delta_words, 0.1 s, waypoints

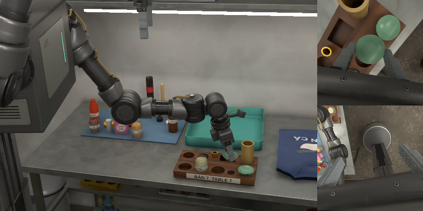R -49 347 1243, 0 100 0, -8 0 -100, 110. L 218 903 1494, 25 97 4, 12 1 -99, 57. Base. Camera 1004, -2 42 91, 100 5 0

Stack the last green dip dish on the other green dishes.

R right 0 L right 24 down 7 near 13 ccw 1 close 2 B499500500
